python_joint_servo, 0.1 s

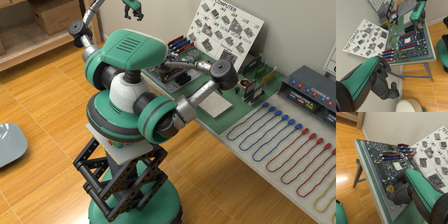R joints 131 14 -103 126 69 -61 84, 363 122 885, 0 1 -100, 79 61 0, 7, tips 15 32 124, 16 64 125, 7 45 63, -10 42 57, -22 41 51. L joints 134 85 -94 75 121 -100 -60, 458 497 1023, 0 0 -100, -50 87 0, 22, tips 17 -21 106, 17 -72 108, 6 -44 74, -10 -41 66, -21 -39 59. Torso joints 147. Base. Camera -407 -819 1964, 43 52 -74, 76 -65 -1
right.servo_j([2.293, 0.247, -1.792, 2.191, 1.206, -1.068, 1.472])
right.gripper.move(0.007)
right.move_thumb(0.015, 0.032, 0.124)
right.move_index(0.016, 0.064, 0.125)
right.move_middle(0.007, 0.045, 0.063)
right.move_ring(-0.010, 0.042, 0.057)
right.move_little(-0.022, 0.041, 0.051)
left.servo_j([2.347, 1.477, -1.640, 1.303, 2.109, -1.741, -1.049])
left.gripper.move(0.022)
left.move_thumb(0.017, -0.021, 0.106)
left.move_index(0.017, -0.072, 0.108)
left.move_middle(0.006, -0.044, 0.074)
left.move_ring(-0.010, -0.041, 0.066)
left.move_little(-0.021, -0.039, 0.059)
torso.move(0.147)
base.move(0.000, 0.000, 0.000)

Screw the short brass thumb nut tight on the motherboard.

right.servo_j([2.322, 0.052, -1.751, 2.099, 1.301, -1.405, 1.965])
right.gripper.move(0.000)
right.move_thumb(0.017, 0.047, 0.119)
right.move_index(0.018, 0.046, 0.120)
right.move_ring(-0.010, 0.042, 0.056)
right.move_little(-0.022, 0.042, 0.050)
left.servo_j([2.346, 1.477, -1.640, 1.302, 2.109, -1.741, -1.050])
left.move_thumb(0.017, -0.021, 0.107)
left.move_middle(0.006, -0.043, 0.074)
left.move_little(-0.022, -0.039, 0.060)
